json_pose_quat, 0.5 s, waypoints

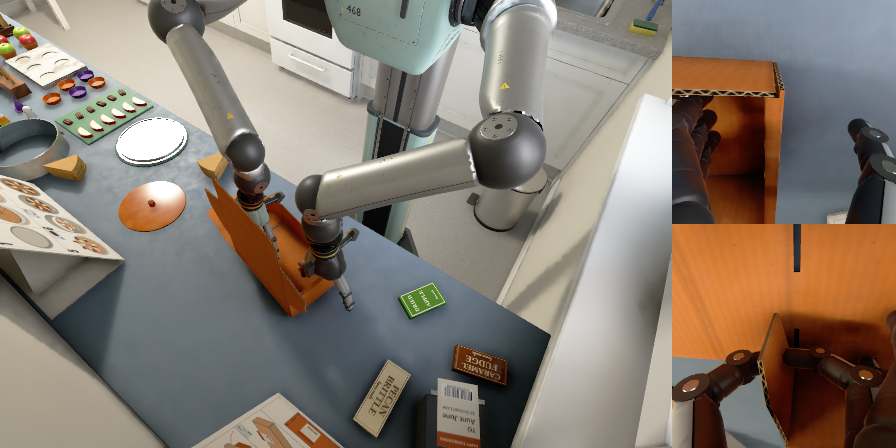R 523 -88 885, 13 -16 -98, 18 97 -13, 2, tips 0 -13 129, 23 88 138, 0 6 131, -23 77 145. L 512 167 903, 1 9 -100, 22 97 9, 119, tips 0 69 146, 23 -67 147, 0 -68 147, -23 -67 147. Base. Camera 817 382 1672, -48 -32 -81, -59 81 3
{"right": {"position": [0.523, -0.088, 0.885], "rotation": [0.072, 0.087, 0.991, -0.073], "gripper": 0.002, "thumb": [0.000, -0.013, 0.129], "index": [0.023, 0.088, 0.138], "middle": [0.000, 0.006, 0.131], "ring": [-0.023, 0.077, 0.145]}, "left": {"position": [0.512, 0.167, 0.903], "rotation": [0.002, -0.111, -0.993, -0.045], "gripper": 0.119, "thumb": [0.000, 0.069, 0.146], "index": [0.023, -0.067, 0.147], "middle": [0.000, -0.068, 0.147], "ring": [-0.023, -0.067, 0.147]}, "base": [0.000, 0.000, 0.000]}

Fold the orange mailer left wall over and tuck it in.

{"right": {"position": [0.520, -0.088, 0.880], "rotation": [0.072, 0.087, 0.988, -0.102], "gripper": 0.029, "thumb": [0.000, -0.026, 0.129], "index": [0.023, 0.097, 0.133], "middle": [0.000, 0.023, 0.131], "ring": [-0.023, 0.093, 0.136]}, "left": {"position": [0.508, 0.169, 0.869], "rotation": [-0.002, -0.111, -0.993, -0.041], "thumb": [0.000, 0.069, 0.145], "index": [0.023, -0.068, 0.146], "middle": [0.000, -0.067, 0.146], "ring": [-0.023, -0.068, 0.147]}, "base": [0.000, 0.000, 0.001]}
